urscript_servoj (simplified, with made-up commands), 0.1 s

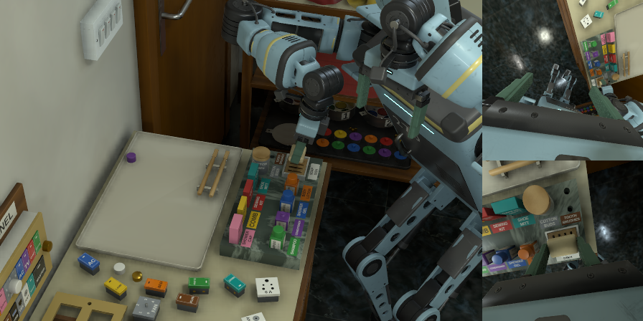R joints 129 41 -91 142 -90 97 -36, 346 -167 94, 15 -13 -98, -69 -73 0, 53. L joints 170 32 -88 89 133 -115 80, 399 159 434, 0 -1 -100, 21 -98 1, 110. Torso joints 338. Base. Camera 1214 968 1255, -40 -65 -64, -86 51 3
right: servoj([2.2589, 0.7100, -1.5877, 2.4773, -1.5715, 1.6943, -0.6230])
right: rq_move(131)
left: servoj([2.9587, 0.5521, -1.5378, 1.5447, 2.3241, -2.0056, 1.3983])
left: rq_move(0)
set_torso([0.338])
set_base([0.000, 0.000, 0.0000])

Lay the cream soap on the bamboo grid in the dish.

right: servoj([2.2400, 0.7083, -1.6012, 2.4808, -1.5990, 1.6876, -0.6177])
right: rq_move(140)
